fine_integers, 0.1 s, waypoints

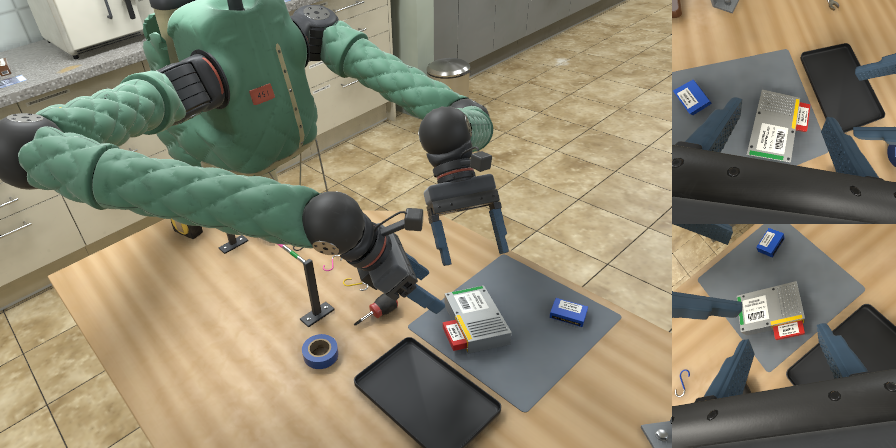R 906 -356 138, 39 51 -77, 80 -60 0, 69. L 925 -250 149, 56 -41 -72, -60 -80 -1, 86. Camera 1287 -877 749, -60 54 -59, 73 68 -11
90597,-35598,13829,-24129,-12042,-8815,6881,92457,-25035,14884,25796,-8572,10431,8649

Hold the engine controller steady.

90545,-35673,14207,-24096,-12094,-8790,6881,92415,-24999,15323,25785,-8645,10381,8650
